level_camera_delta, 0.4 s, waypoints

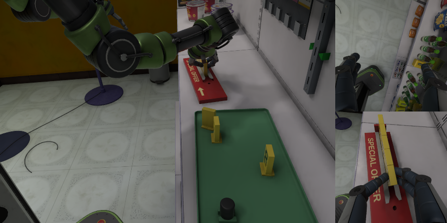R 99 406 878, 15 75 65, 98 -18 -3, 8, tips 0 -13 144, 12 12 146, -12 11 146. L -330 385 1335, 9 99 12, 99 -10 12, 126, tips 0 75 145, 12 -74 147, -12 -74 147. Base. Camera 1438, -6 57 82, 100 10 0

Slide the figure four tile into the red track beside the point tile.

R501501501500500500512t500493501i500507500m500508500 L500500500 B500500500
